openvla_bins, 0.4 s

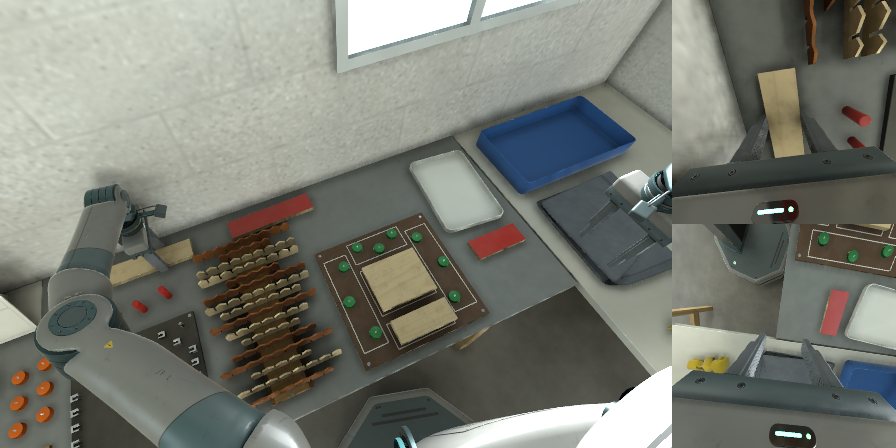R 552 46 734, 3 53 84, -40 -77 50, 66. L -484 93 981, 3 54 84, 40 77 -50, 57. Base. Camera 880, -3 -53 -85

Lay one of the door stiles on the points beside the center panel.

128 128 128 128 128 128 132 128 122 118 128 128 128 88 128 128 128
